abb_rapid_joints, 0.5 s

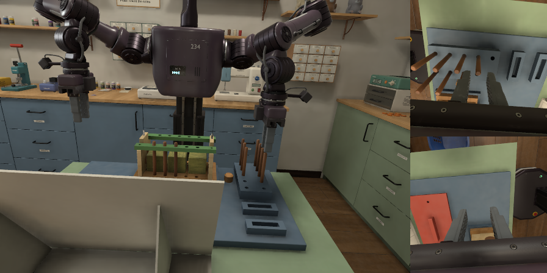R joints 134 51 -129 109 -79 23 51, 460 -276 214, 0 0 -100, -100 0 0, 36. L joints 126 44 -132 101 -70 22 51, 498 264 164, 0 0 -100, 100 -1 0, 26. Torso joints 724. Base. Camera 1146 89 409, -94 0 -33, -2 100 5
T_ROB_R: MoveAbsJ [133.6,51.1,-128.7,108.8,-79.1,23.3,50.9], vmax, fine, tool0;
T_ROB_R: g_MoveTo 36.4;
T_ROB_L: MoveAbsJ [126.1,43.8,-132.3,100.6,-69.8,22.0,50.8], vmax, fine, tool0;
T_ROB_L: g_MoveTo 25.6;
Set_torso [724.1];
Set_base [0.0,0.0,0.0];

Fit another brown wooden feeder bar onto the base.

T_ROB_L: MoveAbsJ [123.4,44.0,-132.5,100.7,-68.0,19.8,51.3], vmax, fine, tool0;
Set_base [0.0,0.1,0.0];
